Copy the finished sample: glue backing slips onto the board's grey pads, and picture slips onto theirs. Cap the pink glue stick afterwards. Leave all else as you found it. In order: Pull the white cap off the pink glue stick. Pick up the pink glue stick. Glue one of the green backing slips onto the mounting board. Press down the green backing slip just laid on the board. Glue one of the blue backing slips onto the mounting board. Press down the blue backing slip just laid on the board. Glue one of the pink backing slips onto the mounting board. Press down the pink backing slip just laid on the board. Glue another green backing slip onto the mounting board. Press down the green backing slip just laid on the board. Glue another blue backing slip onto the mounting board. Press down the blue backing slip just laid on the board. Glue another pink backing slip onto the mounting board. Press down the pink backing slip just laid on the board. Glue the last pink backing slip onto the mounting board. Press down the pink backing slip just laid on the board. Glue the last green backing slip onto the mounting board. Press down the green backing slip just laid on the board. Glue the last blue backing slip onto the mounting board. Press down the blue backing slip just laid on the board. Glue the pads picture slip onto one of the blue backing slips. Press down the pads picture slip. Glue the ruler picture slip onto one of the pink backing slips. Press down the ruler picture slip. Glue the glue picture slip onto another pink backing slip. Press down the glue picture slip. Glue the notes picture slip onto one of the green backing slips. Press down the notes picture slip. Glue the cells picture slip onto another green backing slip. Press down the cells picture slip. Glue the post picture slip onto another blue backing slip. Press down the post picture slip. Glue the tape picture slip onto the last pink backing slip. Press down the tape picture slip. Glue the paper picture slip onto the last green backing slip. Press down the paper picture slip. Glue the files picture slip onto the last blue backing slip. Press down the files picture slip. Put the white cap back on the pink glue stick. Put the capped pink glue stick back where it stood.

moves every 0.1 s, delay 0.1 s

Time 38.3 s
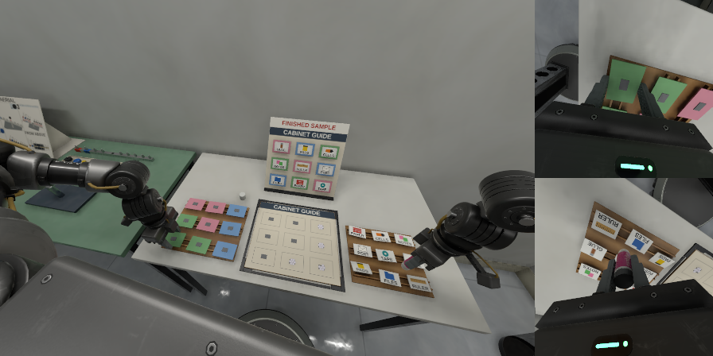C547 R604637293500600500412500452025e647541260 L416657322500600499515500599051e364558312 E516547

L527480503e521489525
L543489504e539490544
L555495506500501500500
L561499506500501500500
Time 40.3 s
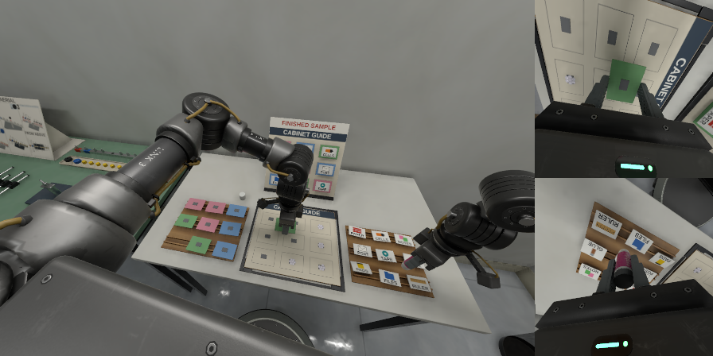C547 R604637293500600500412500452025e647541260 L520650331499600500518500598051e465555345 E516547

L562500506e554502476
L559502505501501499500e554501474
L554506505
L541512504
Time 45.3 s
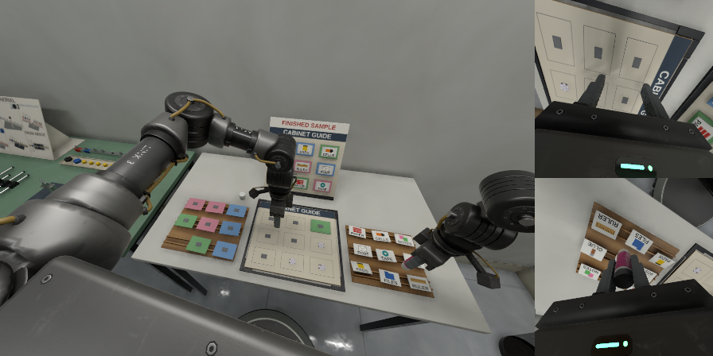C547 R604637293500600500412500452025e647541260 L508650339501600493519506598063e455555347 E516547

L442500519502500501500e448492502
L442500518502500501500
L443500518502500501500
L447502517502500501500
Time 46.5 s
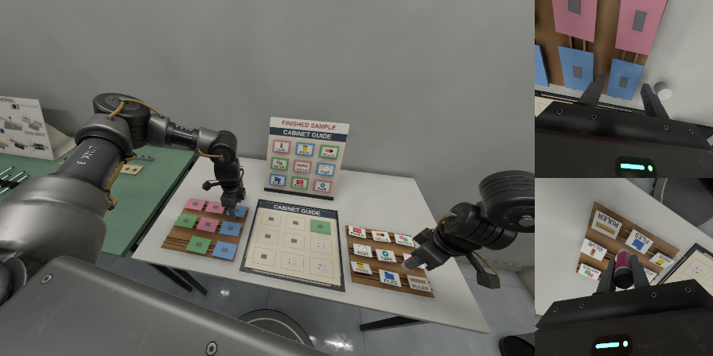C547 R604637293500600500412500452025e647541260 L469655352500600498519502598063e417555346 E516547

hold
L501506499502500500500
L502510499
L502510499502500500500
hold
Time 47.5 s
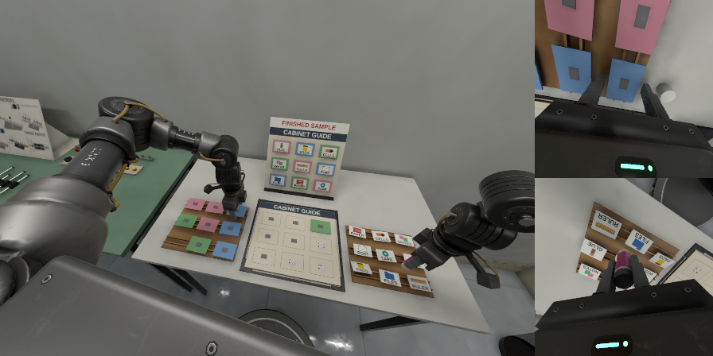C547 R604637293500600500412500452025e647541260 L470658351500600500519500598063e418557346 E516547

hold
hold
hold
L500498500
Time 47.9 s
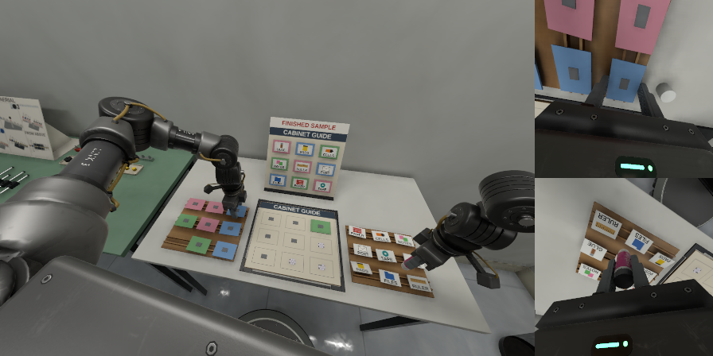C547 R604637293500600500412500452025e647541260 L470658351500600500519500598051e418557346 E516547

L501489499
L505479498e502484501
L517478492e514483502
L531484486
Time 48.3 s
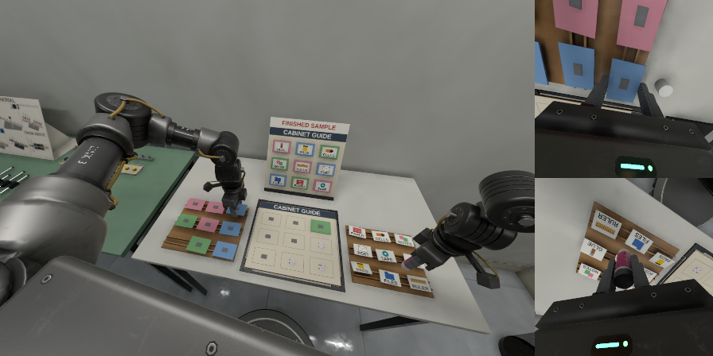C547 R604638293500600500412500452025e647541260 L471653351500600500519500598051e418555346 E516547

L544492479
L552496478
L555499476
L555500475e556503502
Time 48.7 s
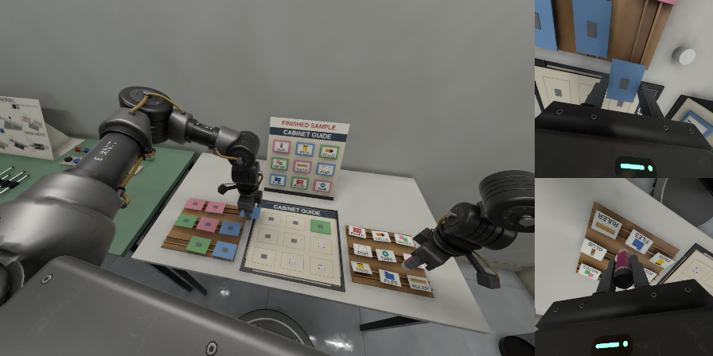C547 R604637293500600500412500452025e647541260 L487650344499600500519500598051e431553348 E516547

L555500474500500499500e556503498
L555500475e556504495
L556500475e556504491
L555500475
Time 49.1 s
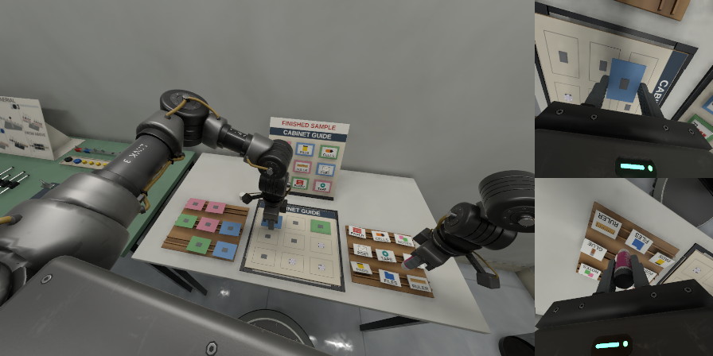C547 R604637293500600500412500452025e647541260 L508650334500600500519500598051e452554347 E516547

L555499475
L555500475
L554500475
L554501475
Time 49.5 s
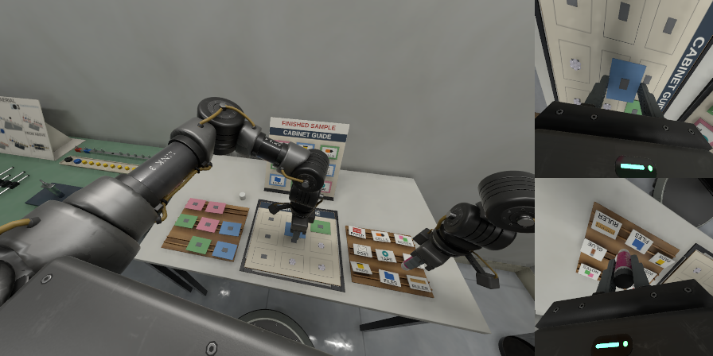C547 R604638293500600500412500452025e647541260 L528651325500600500519500598051e473556342 E516547

L549504478
L542509481
L527516488e526509482
L514519493
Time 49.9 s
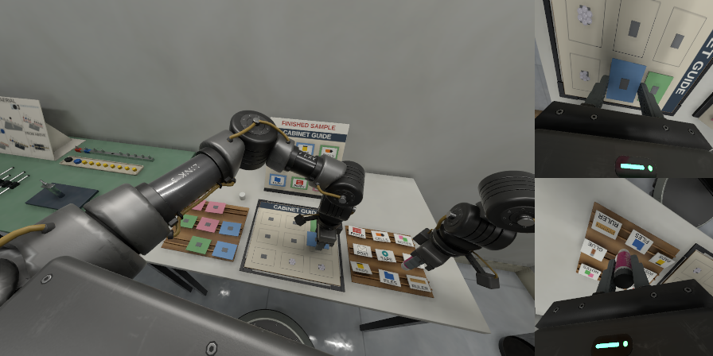C547 R604638293500600500412500452025e646541260 L546653316500600500519500598051e491559333 E516547

L504514499
hold
hold
hold
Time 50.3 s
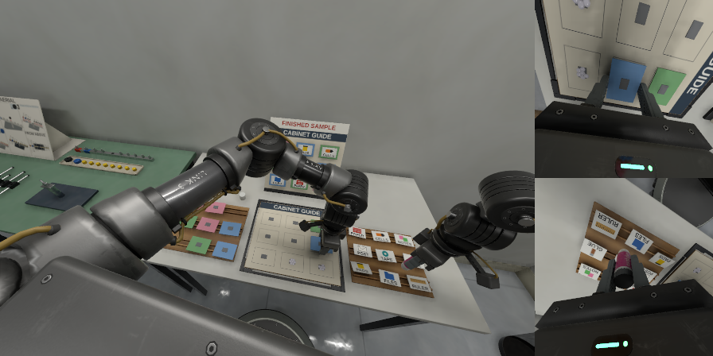C547 R604638293500600500412500452025e647541260 L548657315500600500519500598051e495562329 E516547

hold
L501505501
L502510501
L501510501
L501505501500500500512
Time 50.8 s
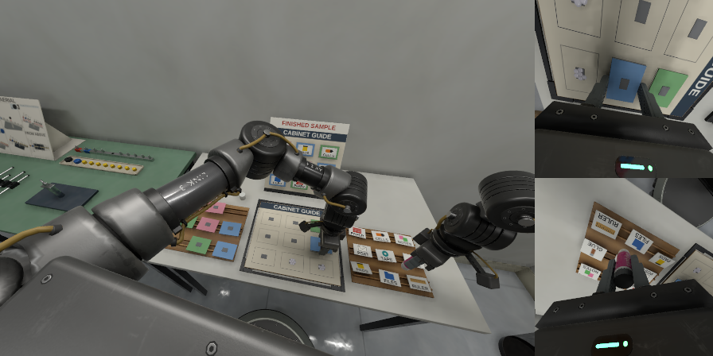C547 R604638293500600500412500452025e647541260 L548660316500600500519500598051e495563329 E516547

L500501500
hold
hold
L500498500
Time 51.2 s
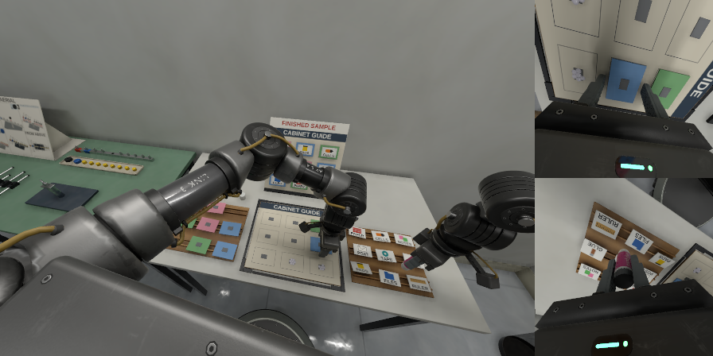C547 R604638293500600500412500452025e647541260 L548660316500600500519500598063e496564329 E516547

L500493498499500500500
L499487494498500499500
L498487483493500498500
L497491474490501498500
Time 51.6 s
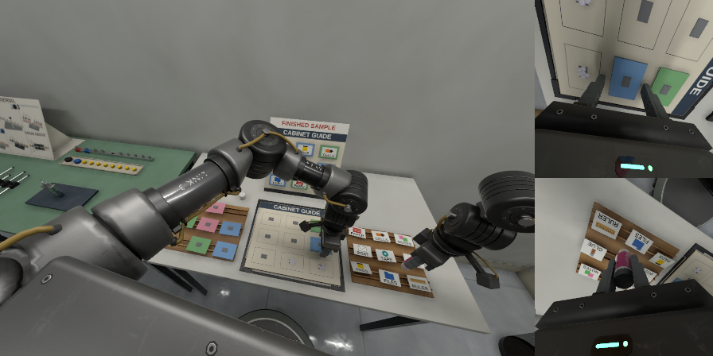C547 R604638293500600500412500452025e647541260 L548657315501600498519501598063e495563329 E516547

L498497475490500498500
L499502484493500499500
L499509493
L499513498
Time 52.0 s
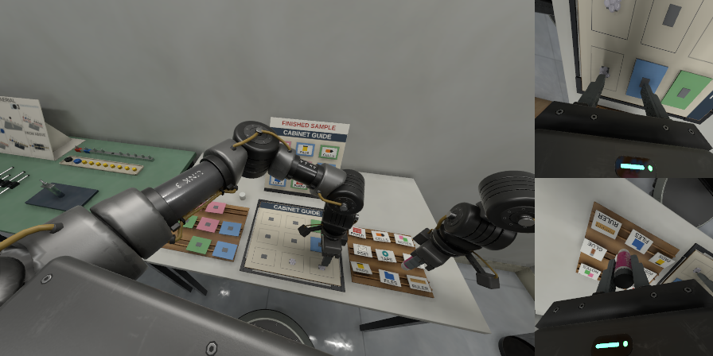C547 R604638293500600500412500452025e647541260 L548656307503599487519512597063e492565331 E516547

L500511500
hold
hold
L500507500
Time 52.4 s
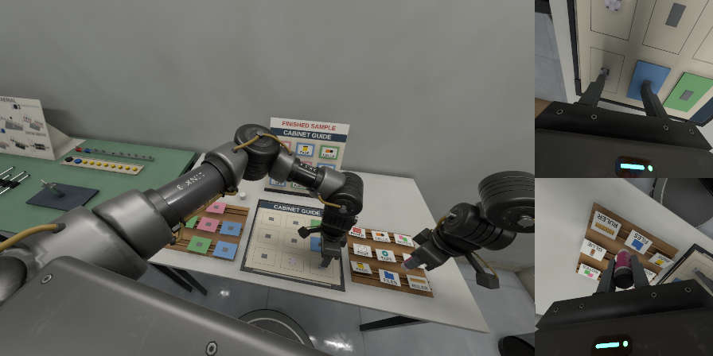C547 R604638294500600500412500452025e647541260 L548658307503599488519511598063e493566331 E516547

hold
L499501500
L499490501
L492481504
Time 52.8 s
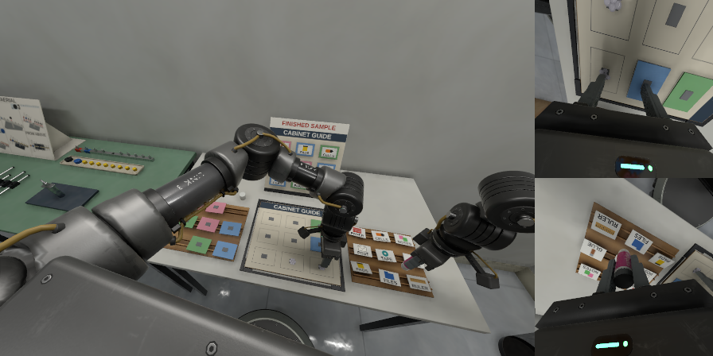C547 R604638293500600500412500452025e647541260 L548658307503599488519511598063e492566331 E516547

L480477509499500500500
L465483515501500500500e469485520
L453491520e457490524
L446498523501500500500e451492524
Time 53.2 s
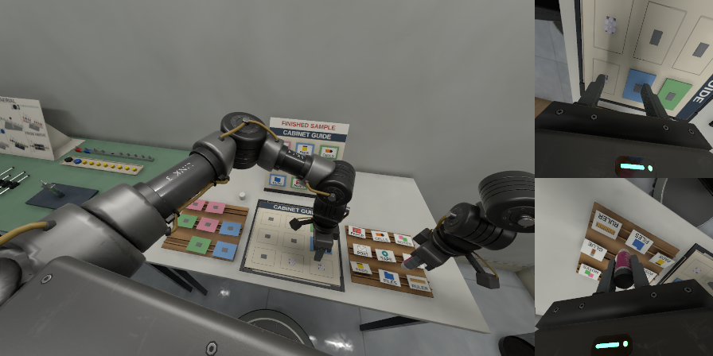C547 R604638293500600500412500452025e647542260 L539651311503599488519511598063e485562336 E516547

L443501524501500501500
L444500525
L443500524501500501500
L443501524501500501500
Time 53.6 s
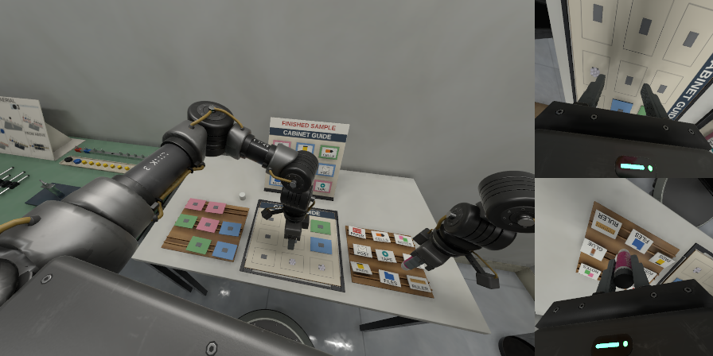C547 R604638293500600500412500452025e647541260 L518651319502599490519510598063e466559344 E516547

L443501524502500501500
L444501524e445492506
L444500524
L443500525501500500500
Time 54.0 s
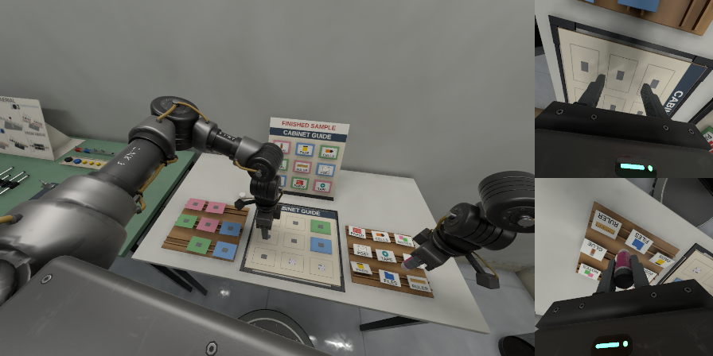C547 R604638293500600500412500452025e647541260 L498651329502600492519508598063e446558348 E516547

L444500524502500500500
L443501524502500501500
L444501524502500501500
L444500525e448492487
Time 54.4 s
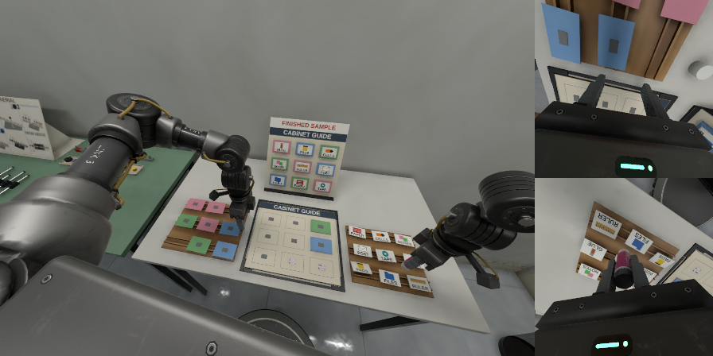C547 R604638293500600500412500452025e647541260 L476651338501600493519506598063e424556347 E516547

L444500525502500501500
L443500524
L443501523502500501500
L443500524
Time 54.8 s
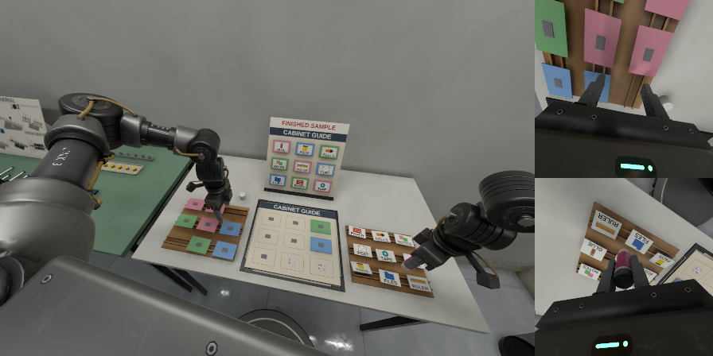C547 R604638293500600500412500452025e647541260 L455651347501600495519504598063e405553342 E516547

L444500525502500500500
L446501524e466495480
L448503522502500501500
L459508518
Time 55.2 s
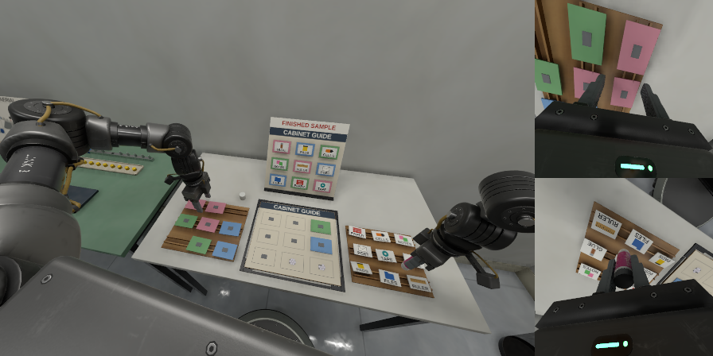C547 R604638293500600500412500452025e647541260 L435652356501600497519503598063e389553334 E516547

L473514511
L487515506
hold
hold
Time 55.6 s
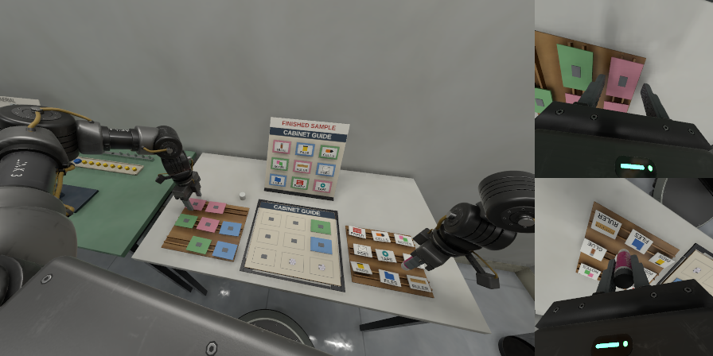C547 R604638293500600500412500452025e647541260 L425656361500600498519502598063e384554331 E516547

hold
hold
hold
L501504498501500500500
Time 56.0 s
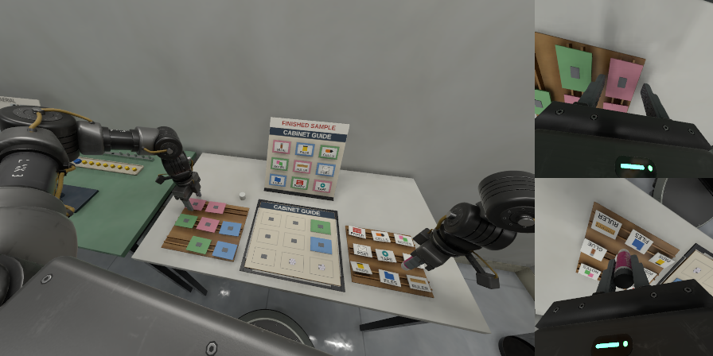C547 R604638293500600500412500452025e647541260 L425656361500600498519502598063e384555331 E516547

L502507497502500500500
L501507496
hold
hold
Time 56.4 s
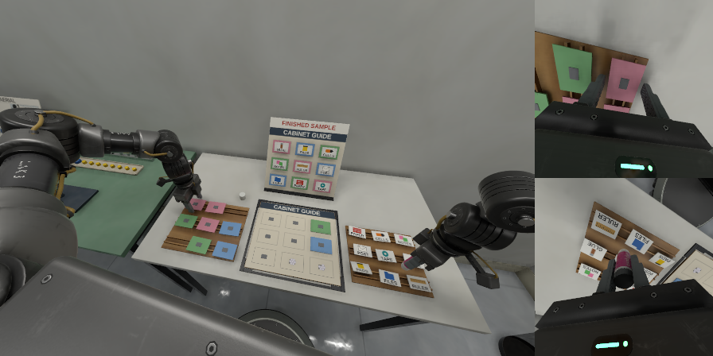C547 R604638293500600500412500452025e647541260 L425658360500600500519500598063e383556331 E516547

hold
L500500500500500499484
hold
hold
hold
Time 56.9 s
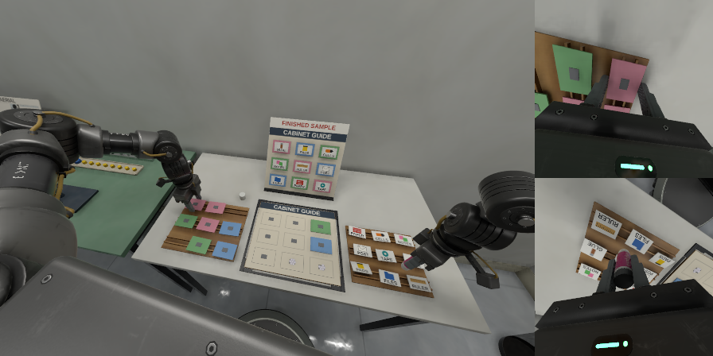C547 R604638293500600500412500452025e647541260 L425658360501600500519500598052e383556330 E516547

L501498500
L502489499
L505479498
L517478491
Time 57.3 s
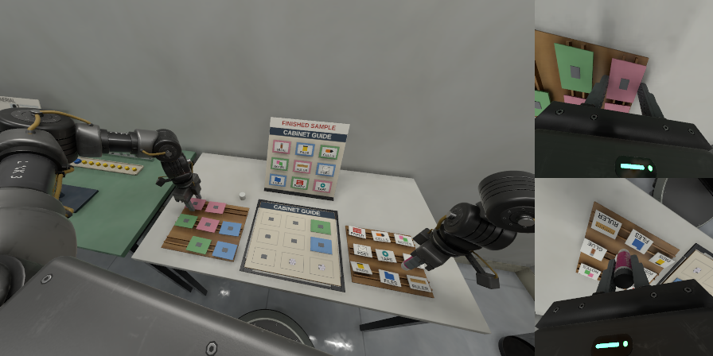C547 R604638293500600500412500452025e647541260 L426656359501600500519500598051e383555330 E516547

L531483484
Re500499500 L544492477e525496517
L551497475e533499520
L555500473e541500523
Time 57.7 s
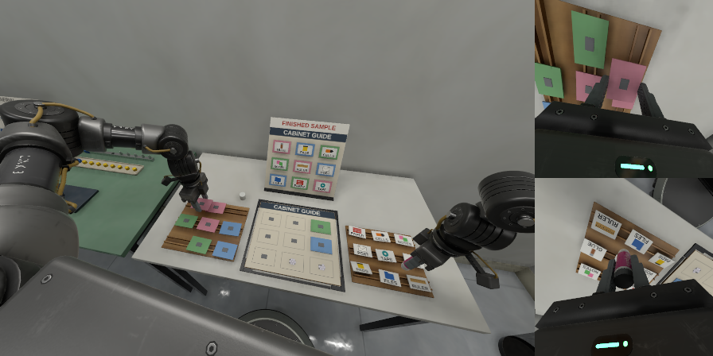C547 R604638293500600500412500452025e647541260 L438651353500600500519500598051e386553333 E516547

L555500472
L555499472500500500500
L555500471
L555500472
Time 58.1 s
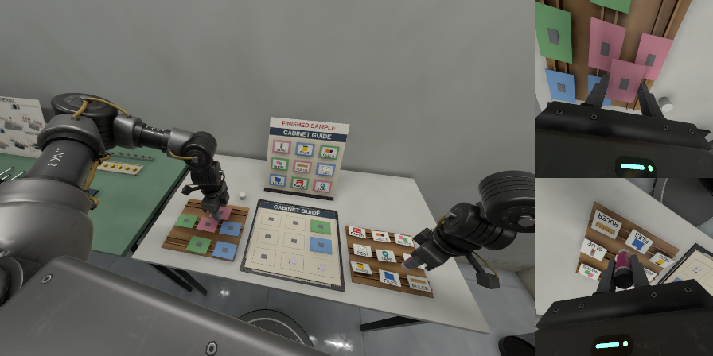C547 R604638293500600500412500452025e647541260 L458651343500600500519500598051e402553341 E516547

L555499472
L554500472e561502513
L555499472
L555500472
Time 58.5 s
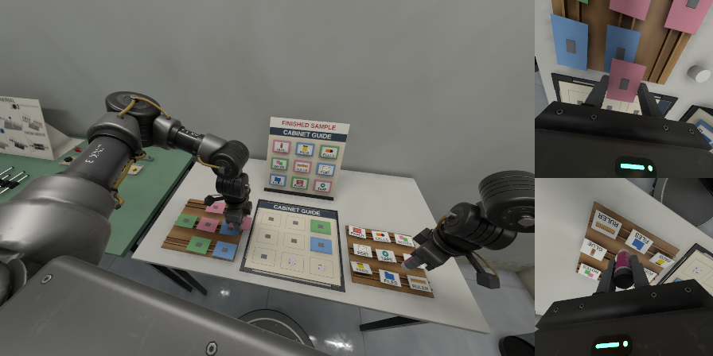C547 R604637293500600500412500452025e647541260 L479650332500600500519500598051e424554347 E516547

L555499472
L554500472
L555499472e566496493
L554500472e567490488
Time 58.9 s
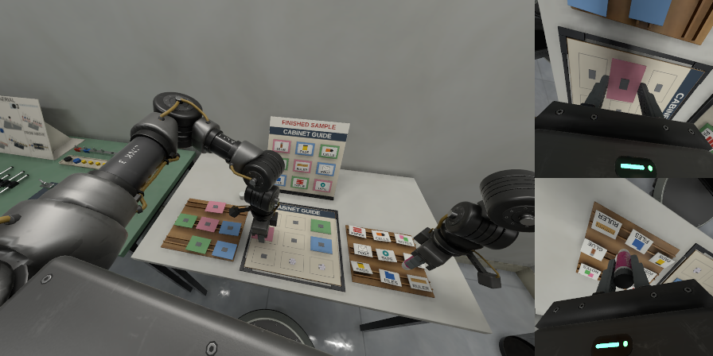C547 R604637293500600500412500452025e647541260 L499650322500600500519500598051e448556348 E516547

L555499472e565491484
L555499472e560498481
L555500471e557504478
L554500473e554504476
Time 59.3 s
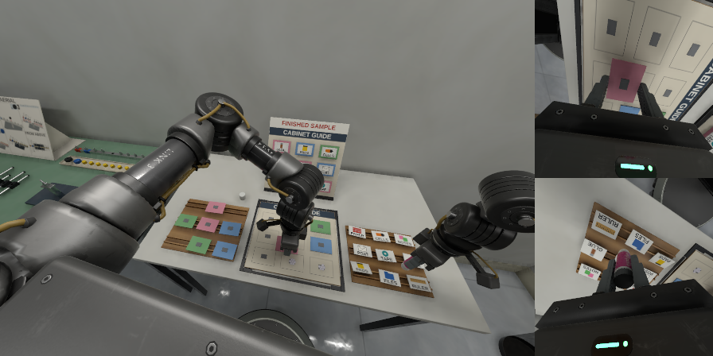C547 R604638293500600500412500452025e646541260 L520650311500600500519500598051e472554342 E516547

L553500473e550505473
L550504475500500499500e544508473
L543508478e539510474
L528517485
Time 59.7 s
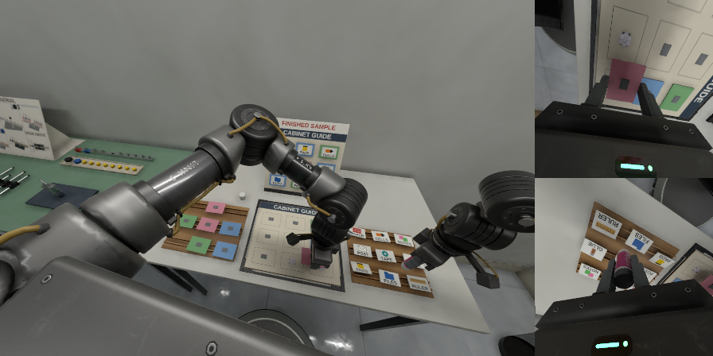C547 R604638293500600500412500452025e646541260 L539651301500600500519500598051e491556332 E516547

L515519493e511519490
L505514498e503515496
Le500509499
L499501500
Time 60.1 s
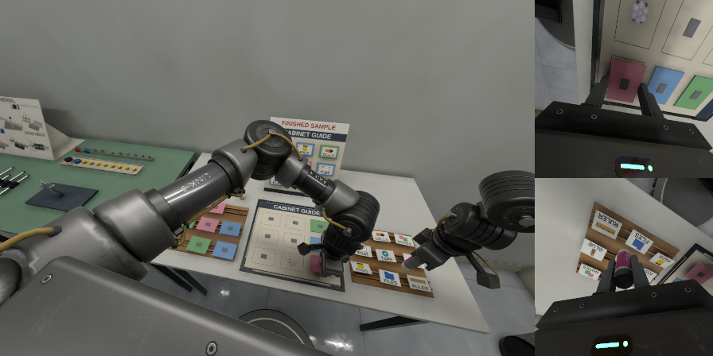C547 R604638293500600500412500452025e647541260 L545657298501600500519500598051e498562327 E516547

hold
hold
hold
hold
L500506499
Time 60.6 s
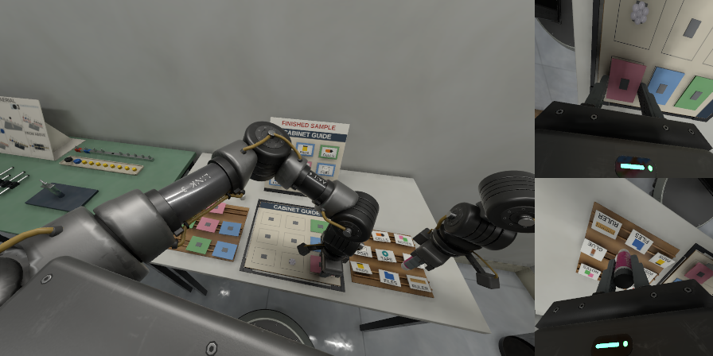C547 R604638293500600500412500452025e647541260 L545657298501600500519500598051e498563327 E516547

L501511499
L501511498
L500505500500499500512
hold
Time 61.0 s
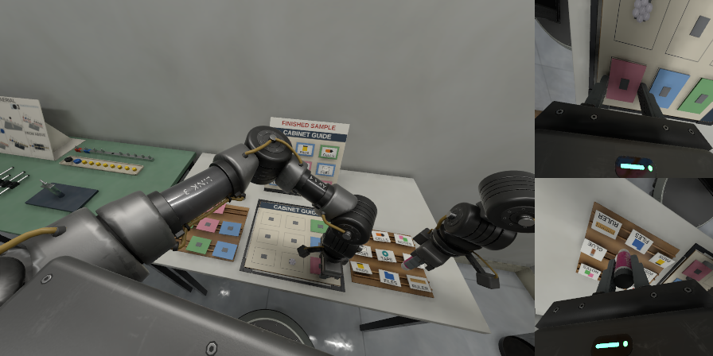C547 R604638293500600500412500452025e647541260 L545660298501600500519500598051e498565326 E516547

hold
hold
L500499499
L500493497499500500500
L500487494498500500500
